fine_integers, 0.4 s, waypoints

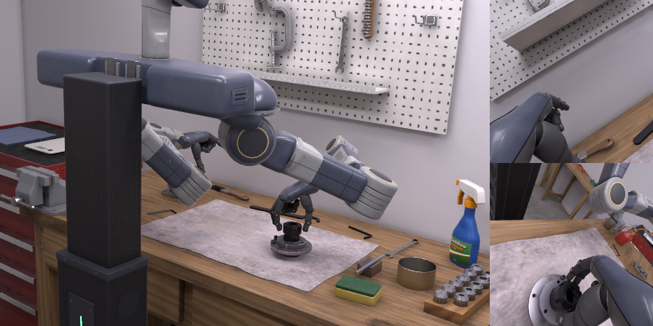R 437 -116 82, 0 -1 -100, -51 86 -1, 53, tips 15 13 125, 24 81 125, 6 81 125, -10 40 66, -21 40 59. L 601 300 162, 58 -22 -78, -79 10 -61, 69, tips 15 10 123, 15 -104 124, 6 -43 75, -10 -41 67, -21 -39 59. Base. Camera -932 -956 677, 78 57 -26, 60 -80 4
43742,-11610,8228,8256,-30255,114,5324,1528,1260,12460,2414,8054,12543,605,8114,12534,-964,3972,6556,-2109,3960,5918,60116,29958,16152,-17338,20670,-8172,6858,1483,999,12347,1494,-10380,12428,626,-4338,7455,-967,-4053,6657,-2137,-3893,5935,0,0,0

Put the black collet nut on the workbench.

43692,-11627,8258,-5198,-30934,-10,5322,1528,1276,12461,2414,8033,12542,603,8124,12533,-966,3981,6529,-2158,3951,5872,60061,29977,16143,-17339,20665,-8167,6882,1468,1000,12345,1484,-10398,12464,625,-4337,7444,-969,-4057,6656,-2120,-3890,5944,-43,-4,-1
